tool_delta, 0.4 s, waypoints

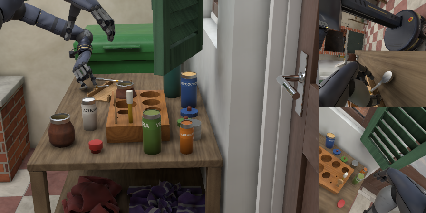R -196 239 1198, 0 100 0, 100 0 2, 96, tips 15 -12 123, 21 106 124, 4 106 125, -13 107 122, -28 104 102. L -302 557 1781, 49 82 -30, 52 0 85, 25, tips 15 -19 125, 15 -74 125, 7 -44 74, -10 -40 66, -21 -39 59. Base. Camera 1321, -1 35 94, 100 1 0

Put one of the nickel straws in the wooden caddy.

R500500500500500500500t500500500 L531503480503511504501t500500500i500500500m500500499r500500500l501500499 B500500500
